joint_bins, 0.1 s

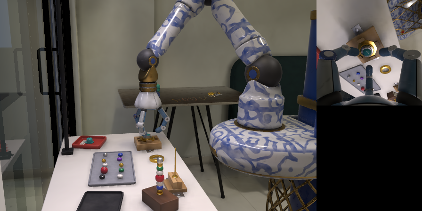R joints 62 35 52 125 -44 41 -101, 409 -121 52, 0 -1 -100, -52 86 0, 50, tips 0 -33 135, 29 17 135, -29 16 134. Torso joints 509. Base. Camera 550 915 385, -16 -96 -22, -99 17 0

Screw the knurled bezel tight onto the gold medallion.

122 124 130 132 130 127 136 92 128 128 128 128 128 128 128 128 128 128 128 128 128
